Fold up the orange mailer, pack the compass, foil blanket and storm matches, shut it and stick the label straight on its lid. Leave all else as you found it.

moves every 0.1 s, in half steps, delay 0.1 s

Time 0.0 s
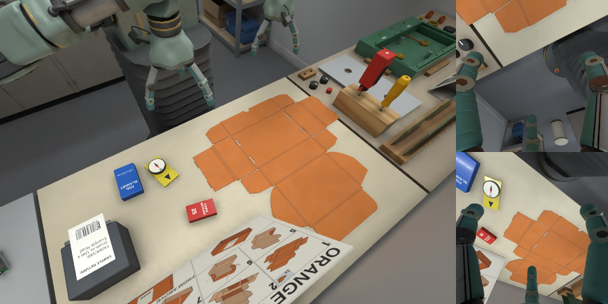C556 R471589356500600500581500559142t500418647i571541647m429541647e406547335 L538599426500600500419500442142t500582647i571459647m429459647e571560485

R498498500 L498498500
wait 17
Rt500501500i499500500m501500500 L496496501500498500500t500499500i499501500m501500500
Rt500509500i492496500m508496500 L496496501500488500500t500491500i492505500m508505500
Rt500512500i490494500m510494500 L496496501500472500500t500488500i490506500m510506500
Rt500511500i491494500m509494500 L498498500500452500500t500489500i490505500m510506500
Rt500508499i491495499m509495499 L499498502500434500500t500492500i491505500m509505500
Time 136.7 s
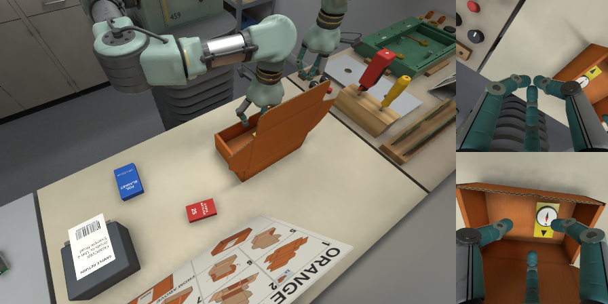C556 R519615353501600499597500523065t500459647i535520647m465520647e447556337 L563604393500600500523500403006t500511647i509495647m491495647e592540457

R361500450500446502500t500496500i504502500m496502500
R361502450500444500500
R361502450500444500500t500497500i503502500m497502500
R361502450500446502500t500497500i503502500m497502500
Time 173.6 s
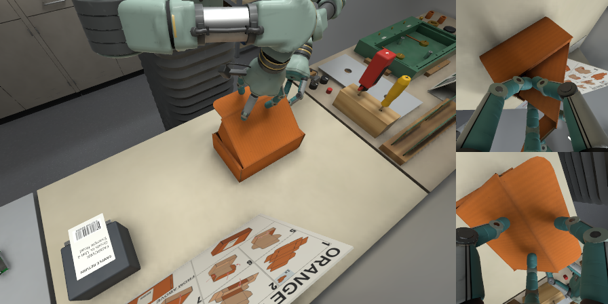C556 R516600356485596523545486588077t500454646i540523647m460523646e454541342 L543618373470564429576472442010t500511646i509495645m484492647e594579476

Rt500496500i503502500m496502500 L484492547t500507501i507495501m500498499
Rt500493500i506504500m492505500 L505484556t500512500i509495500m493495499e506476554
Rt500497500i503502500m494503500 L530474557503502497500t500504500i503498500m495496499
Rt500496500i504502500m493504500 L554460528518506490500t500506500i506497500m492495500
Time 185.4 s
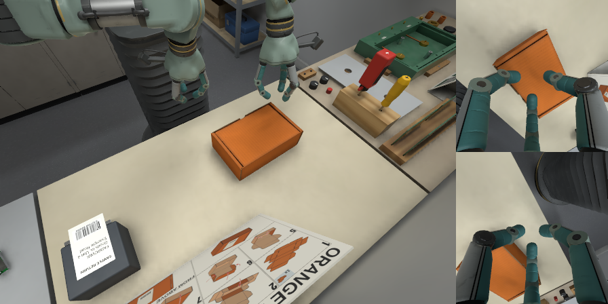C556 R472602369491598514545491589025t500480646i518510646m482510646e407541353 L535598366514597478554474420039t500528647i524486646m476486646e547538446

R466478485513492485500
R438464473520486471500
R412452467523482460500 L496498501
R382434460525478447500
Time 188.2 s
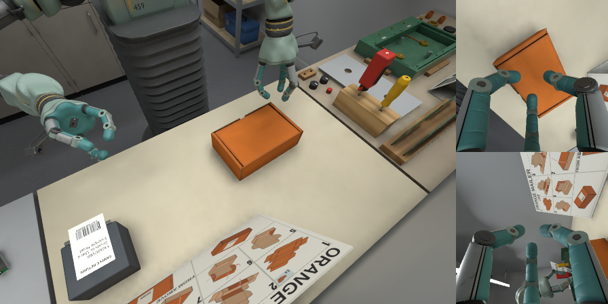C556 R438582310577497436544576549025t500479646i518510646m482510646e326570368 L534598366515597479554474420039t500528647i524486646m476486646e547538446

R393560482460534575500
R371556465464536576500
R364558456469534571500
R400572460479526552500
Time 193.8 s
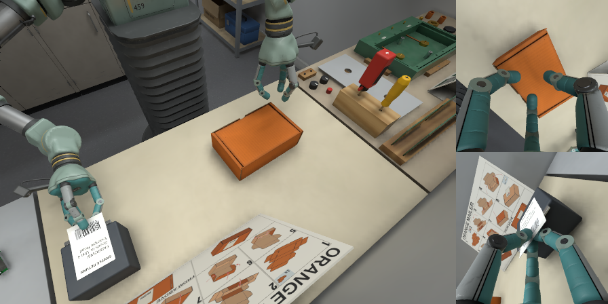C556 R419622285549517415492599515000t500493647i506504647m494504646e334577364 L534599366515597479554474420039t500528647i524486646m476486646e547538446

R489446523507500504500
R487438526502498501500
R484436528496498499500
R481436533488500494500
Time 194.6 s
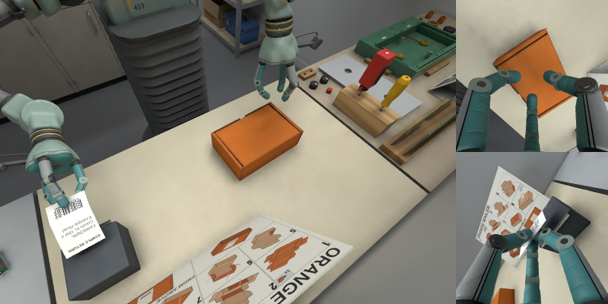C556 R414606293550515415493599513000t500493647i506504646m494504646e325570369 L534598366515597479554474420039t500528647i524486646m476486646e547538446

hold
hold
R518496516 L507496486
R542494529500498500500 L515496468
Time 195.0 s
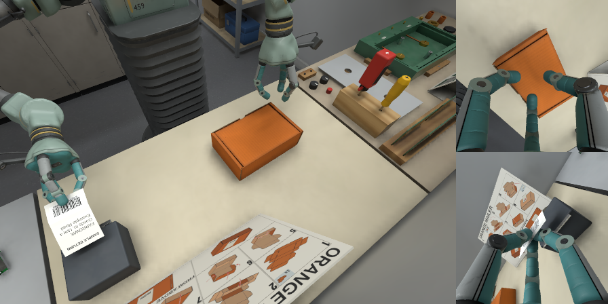C556 R414606293550514414493599512000t500493647i506504646m494504646e325570369 L535598366515597479554474420039t500528647i524486646m476486646e547538446

R573492551e542512470 L525494441
R597490564500496500500e562516459 L532494419
R614488574e575520452 L536498409
R619488579500496500500e587528451 L536502409
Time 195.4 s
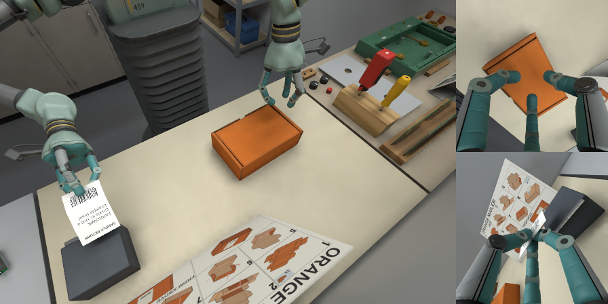C556 R424605299551514415493599512000t500493647i506504646m494504646e330571366 L538598358514597479554474420039t500528647i524486646m476486646e543539440

R620488581500496500500e596534453 L527510432
R620490583498494500500e605534455 L519516457
R622492582 L510514481
R622494584498494500500
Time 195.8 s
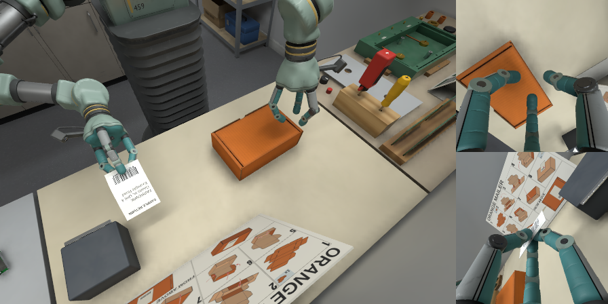C556 R445604313553514416493599512000t500493647i506504646m494504646e349578356 L543600344514597479554475420039t500528647i524486646m476486646e532543428

R622496582
R620500583500496500500
R620500581500496500500
R620504581500496500500e637546499
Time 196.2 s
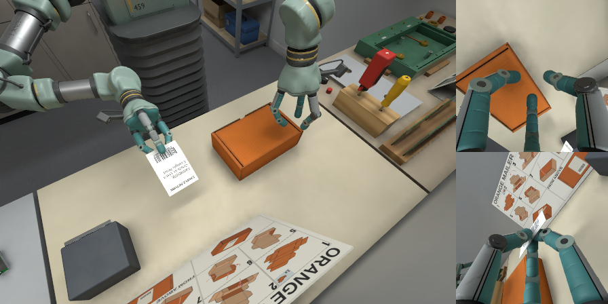C556 R465604326555514418492599511000t500493647i506504646m494504646e370587353 L543601343514597479554474420039t500528647i524486646m476486646e531544427

R622504580500494500500
R622508582
R620508583500494500500
R620510581
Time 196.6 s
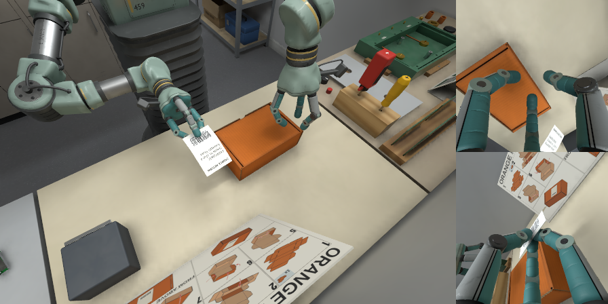C556 R485606339557514419492599511000t500493647i506504646m494504646e392594355 L543601343515597479554474420039t500528647i524486646m476486646e531544427

R618512581500496500500e631530541
R615512580500496500500
R598510569500496500500
R576508554500496500500
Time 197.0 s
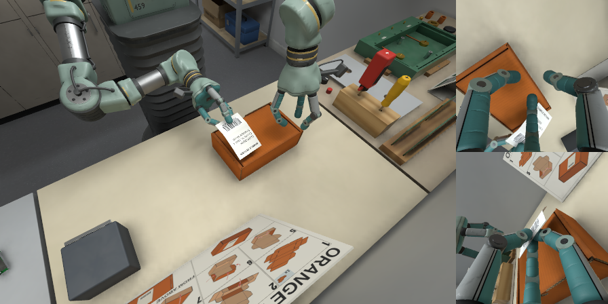C556 R503608350559514420492599511000t500493647i506504646m494504646e408599361 L543601343515597479554474420039t500528647i524486646m476486646e531544427

R547504534
hold
hold
hold
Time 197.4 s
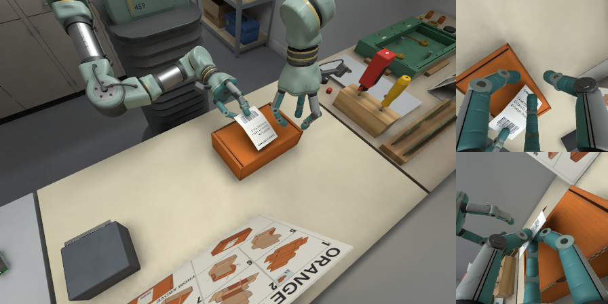C556 R513609357560514421491599511000t500493647i506504646m494504646e418601366 L544601344514597478554474420039t500528647i524486646m476486646e531544427

R499496502
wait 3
R496498501
hold
hold
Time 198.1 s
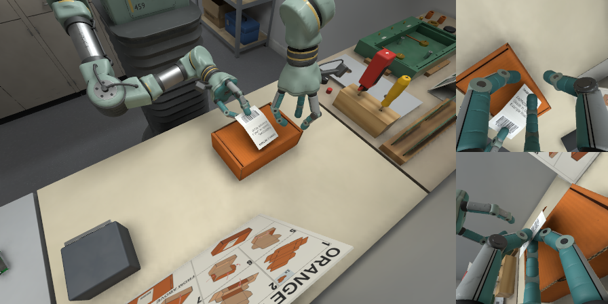C556 R513609357560514421492599511000t500493647i506504646m494504646e418601366 L544601344514597478554474420039t500528647i524486646m476486646e531544427

R495510505500508500500 L490502500
R496520507500516500500 L481508498
R496528509500516500500 L466518494
R497528505 L455526490
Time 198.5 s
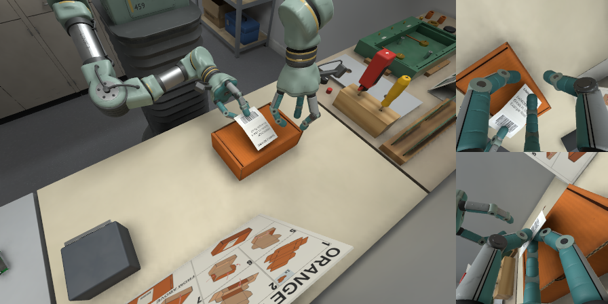C556 R512611357556514419492599512000t500493647i506504646m494504646e420604369 L542602343514597479554474420039t500528647i524486646m476486646e531544427

R495524505505504503500 L445532486
R493520506512502507500 L441538483
R494516508514500509500 L439540484
R494514508517500510500 L443540487
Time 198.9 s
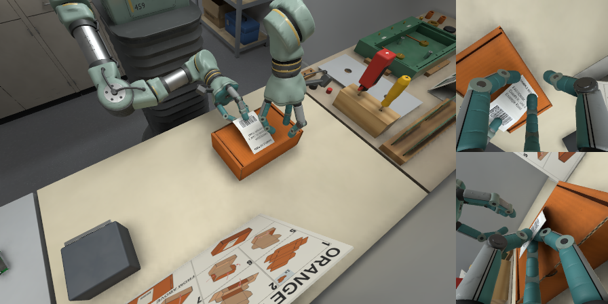C556 R512615358554517417491599514000t500493647i506504646m494504646e420606371 L535607341515597479554474420039t500528647i524486646m476486646e528547424

R496512507514500509500 L455536490
R497510505512500509500 L466530494
R497506505510500506500 L479518497
R499502502505500503500
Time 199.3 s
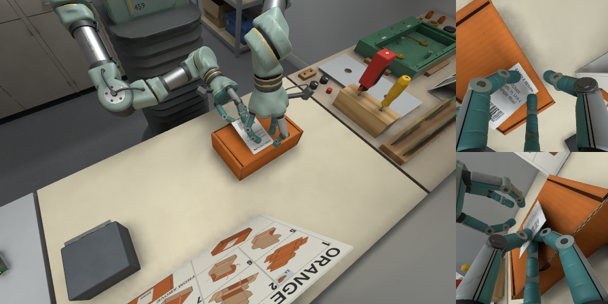C556 R511619359552527419485596523000t500493647i506504646m494504646e420607371 L527614338515597479554474420039t500528647i524486646m476486646e525551421

hold
hold
hold
L499510502
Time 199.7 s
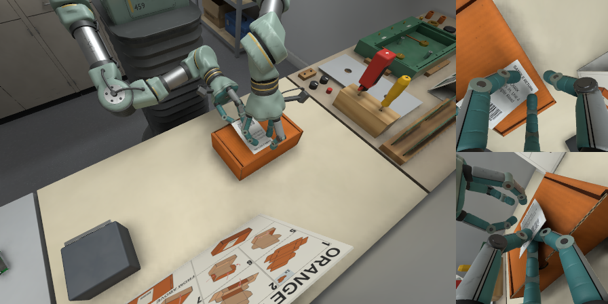C556 R511619359552529420484596525000t500493647i506504646m494504646e420608371 L526615338515597478554474420039t500528647i524486646m476486646e524551421

L499520502
L499528502
L499526504
L499524504
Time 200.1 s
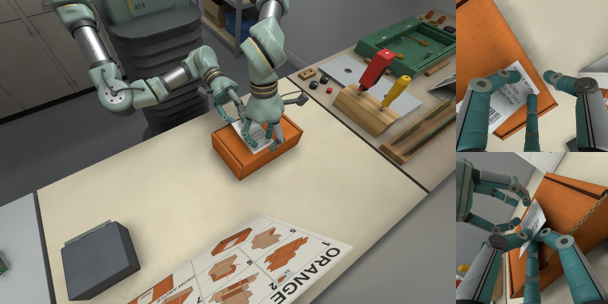C556 R511619359552529420484596525000t500493647i506504646m494504646e420607371 L526618338514597479554474420039t500528647i524486646m476486646e524554421

L497520505
L499518504
L499518502i501499501
L499518502
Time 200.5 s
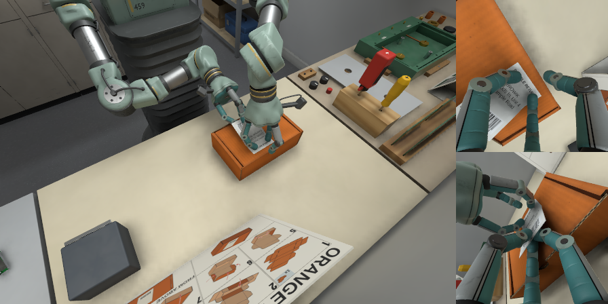C556 R511619359552529420484596524000t500493647i506504646m494504646e421607371 L526620338514597478554474420038t500528647i523488645m476488645e524555421

Rt500508495i490493493m509494494 Li502498502m499497502
Rt500503499i496498498m503498498 Li502497502
Rt500499500i501500500m499500500 Lm498496503
Rt500498500i502501500m498501500 Li502496503m498495503
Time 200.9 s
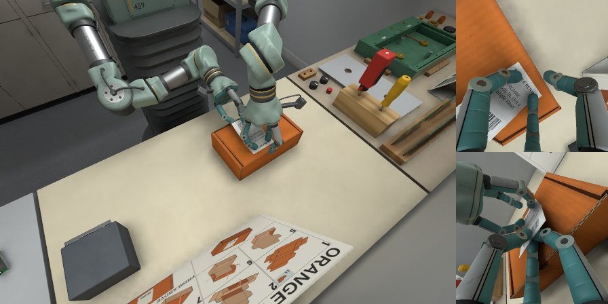C556 R511619359552529420484596524000t500492647i506504647m493505646e421607371 L526620338514597478554474420037t500528647i524488645m477489645e524555420

Rt500497500i503502500m497501500 L500518502i502495503
Rt500496500i504502500m497502500 Lm497494503
Rt500494500i508504500m493503500 Li502495503
Ri509503500m493503500 Li502494503m497493503
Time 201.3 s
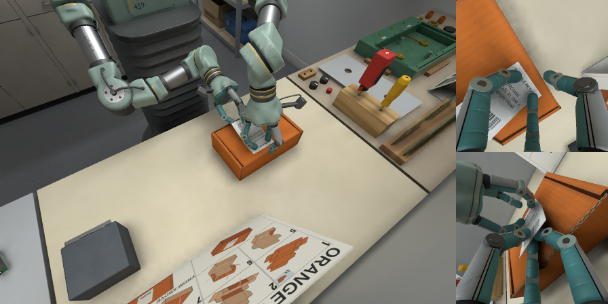C556 R511619359552529420484596524006t500488647i507506646m491507646e421607371 L526620338514597478554474420037t500528647i524488646m477488646e524555420

Ri510503500m493502500 Li503494503
Ri509502501 Lm496493502
Ri509501501
R494496501i508501502m501500501 Lm496492502
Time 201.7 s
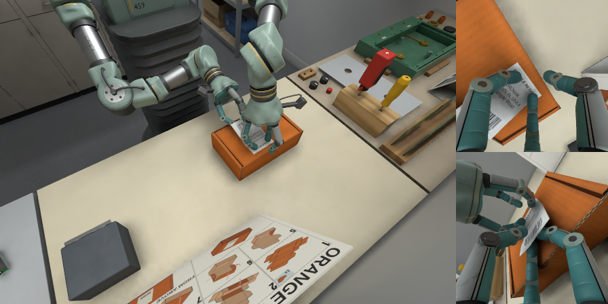C556 R512619359552529420484596524017t500484647i513509645m483509646e421607371 L526620338514597478554474420038t500528647i523487646m476488646e524555420

R493494504i507500502m502499500 Li505495503
R490494509m503499500
R489494513i501499501e500502500 Li506495503m497492502
R486494518i496499500 Lm497491502
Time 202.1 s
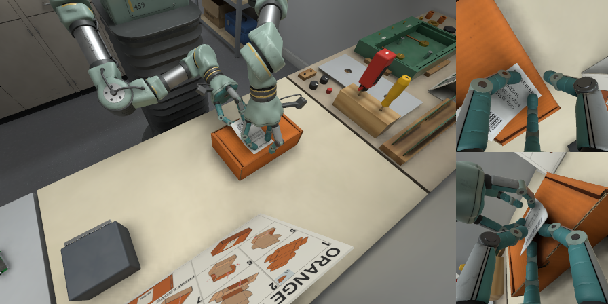C556 R511618360552529420484596524020t500484647i519509647m485509647e420608372 L526619338515597478554474420038t500528647i522486646m476487646e524555420

R485494522i495499500 Li507495503
R480496529
R477494534 Lm496491502
R473492541 Li507495503
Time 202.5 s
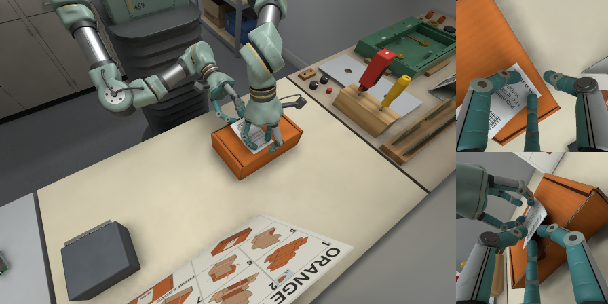C556 R508618363552529420484596524017t500484647i515508647m486508647e420610372 L526619338515597478554474420038t500528647i523486646m476487646e524555420

R469486542t500496500i503502500m497502500 L499518504
R465478533t500491500i507505500m492504500 L497504507i508495504m496491503
R460466515t500497500i502502500m497501500 L494490512
R459458501t500491499i508505499m492504500 L487480524m495491503
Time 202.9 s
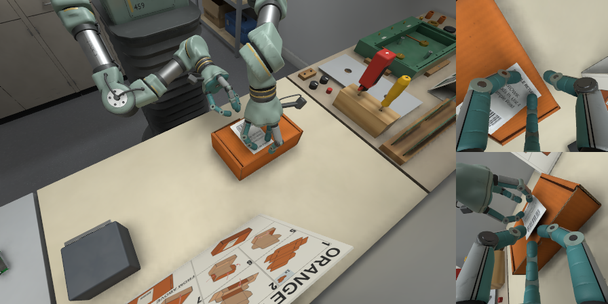C556 R503615370552529420484596525026t500479647i518510647m482510646e418616376 L526619338515597478554474420039t500528647i523486647m476485647e524554421

R456456498t500497499i503502499m497502500 L478480538i507495502
R454454496t500489500i510506500m490506500 L472488546i503497500m498497500
R454454498t500497500i503502500m497502500 L472498546i497503498m502505498
R462460497t500490500i509505500m491505500 L477514534i494504497m503508498
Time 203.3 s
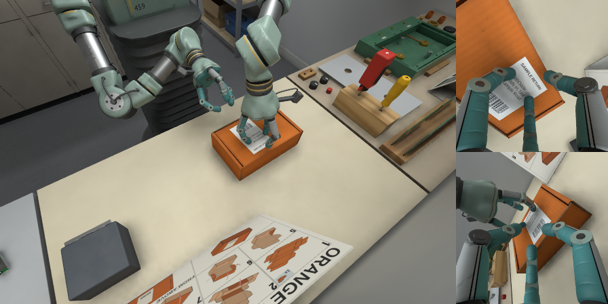C556 R496609369552529420484596525041t500471647i524514646m475514647e414617376 L523617343515597478554474420050t500528647i530481649m472478649e530551425

R470470497t500485500i514508500m486508500 L484522520m503507498
R481480496t500483500i516509500m485509500 L492522510i497502499
Rt500488500 L495514505
R496494501i506503500 L499500504i498500500
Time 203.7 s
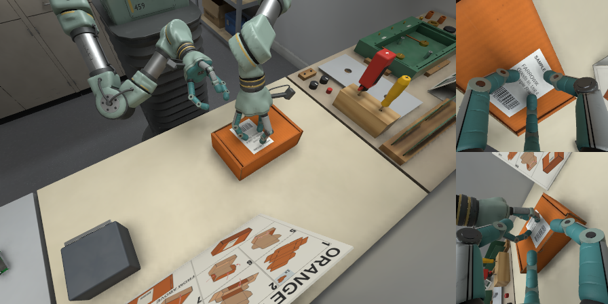C556 R491604368552529420484596525072t500455647i538522647m462522647e413618376 L520620346515596478554474420041t500528647i526486646m475486646e532552426

L497486505
L488478517
L479474532
L471484544
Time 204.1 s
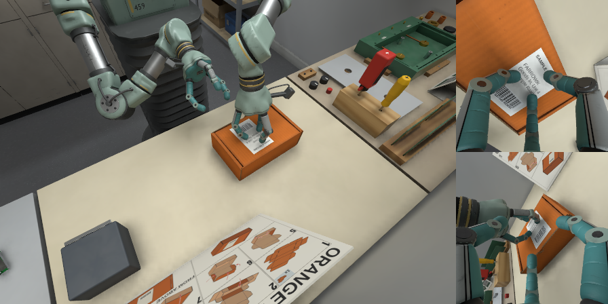C556 R491604368552529420484596525079t500452647i541524647m459524647e413618376 L519618347514597479554474420040t500528647i524486647m476486646e533550427

L471500544
L479516534
L486526520
L494524510
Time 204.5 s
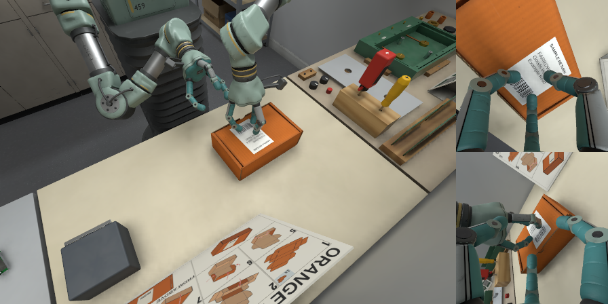C556 R491604368552529420484596524079t500452647i541524647m459524647e413618376 L516618353515596478554474420040t500528647i524486647m476486646e535549430

L497516503
L499512502
Li501499501
Li501498501
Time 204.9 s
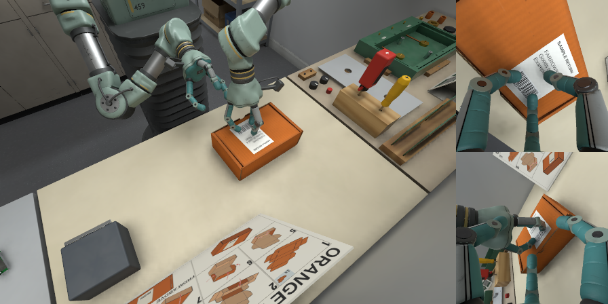C556 R491604368552529420484596524079t500452647i541524647m459524647e413618376 L515620354514597478554474420039t500528647i524488646m476487646e536551430

Lm500498501
Li501497501
hold
Li501496502m500497502
hold
R500500500 Lm499497502
Li500496502
Li500495502
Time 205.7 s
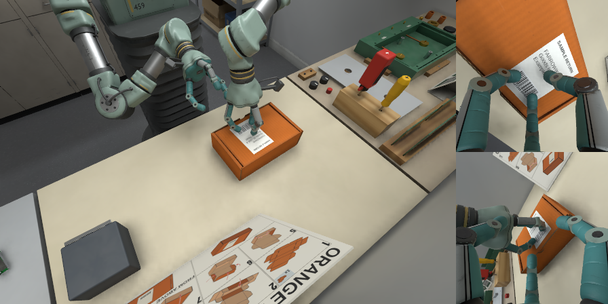C556 R491604368552529420484596524079t500452647i541524647m459524647e413618376 L515620354514597478554474420039t500528647i524487646m477487646e536551430

Lm498496502
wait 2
L500496502t500503500i504493501m496495501
L503480505i505492501m495494501
L517460512t500507500i509490501m490492501
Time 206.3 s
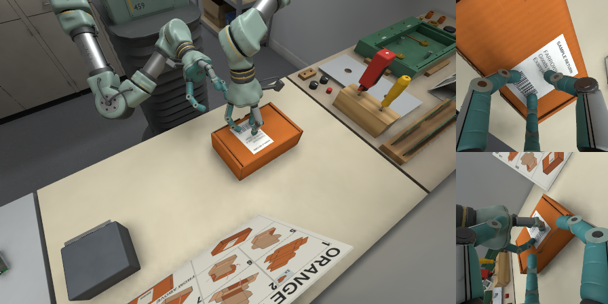C556 R491604368552529420484596525079t500452647i541524647m459524647e413618376 L515620354514597479554474420044t500530647i525483647m474484647e536550430

L532442523t500503499i506495500m494496500
L551436535t500507499i507499499m494498499
L566442544t500504500i502503499m499501499
L577448548t500508500i505500499m495499499
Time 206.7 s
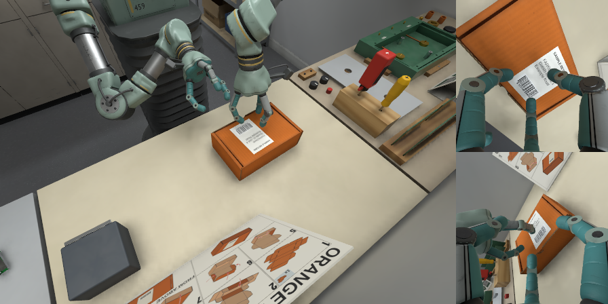C556 R491604368552529420484596525079t500452647i541524647m459524647e413618376 L521612358514597478554474420059t500536646i532479647m468480647e539546434

L581452549i503500500m497499500
L582454551t500508500i507497500m493497500
L579454549t500504500i503498500m497498500
L566460544t500506500i505497500m494497500
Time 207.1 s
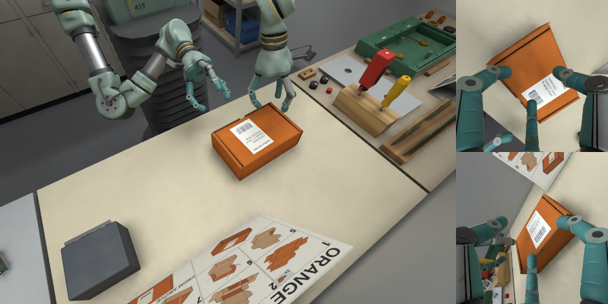C556 R492604368552529420484596525079t500452647i541524647m459524647e413618376 L534604365514597478554474420070t500544646i537479647m463478647e547541444

L551468535m496498500
L532480521
Li502499500
hold
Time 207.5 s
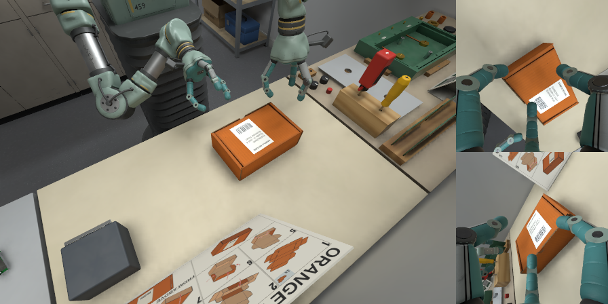C556 R492604368552529420484596524079t500452647i541524647m459524647e413618376 L543600371514597478554474420079t500548646i541476647m459476647e551538452

hold
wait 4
L496496499
hold
hold
